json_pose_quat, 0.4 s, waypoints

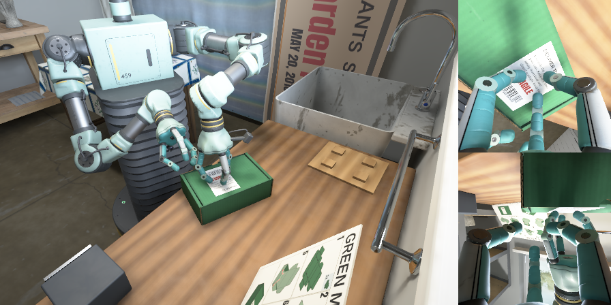R 517 8 888, 92 1 -39, 18 87 46, 41, tips 0 -29 147, 24 14 146, -25 14 147. L 597 80 859, 22 -1 -98, 98 -1 22, 34, tips 0 23 146, 21 -10 146, -26 -9 147. Base. Camera 1095 -164 1362, -70 39 -60, 49 87 0
{"right": {"position": [0.517, 0.008, 0.888], "rotation": [0.534, 0.211, 0.806, 0.145], "gripper": 0.041, "thumb": [0.000, -0.029, 0.147], "index": [0.024, 0.014, 0.146], "middle": [-0.025, 0.014, 0.147]}, "left": {"position": [0.597, 0.080, 0.859], "rotation": [0.080, 0.707, 0.699, 0.075], "gripper": 0.034, "thumb": [0.000, 0.023, 0.146], "index": [0.021, -0.010, 0.146], "middle": [-0.026, -0.009, 0.147]}, "base": [0.000, 0.000, 0.000]}

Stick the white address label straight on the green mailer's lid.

{"right": {"position": [0.531, -0.038, 0.911], "rotation": [0.535, 0.217, 0.805, 0.140], "gripper": 0.054, "thumb": [0.000, -0.036, 0.147], "index": [0.031, 0.018, 0.146], "middle": [-0.031, 0.018, 0.147]}, "left": {"position": [0.596, 0.082, 0.851], "rotation": [0.076, 0.702, 0.704, 0.072], "gripper": 0.030, "thumb": [0.000, 0.023, 0.147], "index": [0.019, -0.012, 0.146], "middle": [-0.019, -0.013, 0.147]}, "base": [0.000, 0.001, 0.000]}
